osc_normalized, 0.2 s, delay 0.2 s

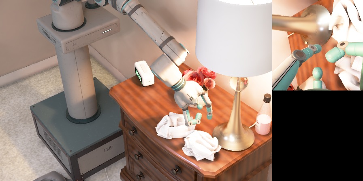R 882 142 810, 44 43 -79, -57 -54 -62, 19, tips 0 0 179, 25 14 132, -25 14 132. Camera 1852 -797 2033, -66 42 -63, 57 82 -6

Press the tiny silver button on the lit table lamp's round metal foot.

[0.026, 0.204, -0.087, 0.000, 0.000, 0.000, 0.79, 0.000, 0.000, 0.000, 0.000, 0.000, 0.000, 0.000, 0.000, 0.000]
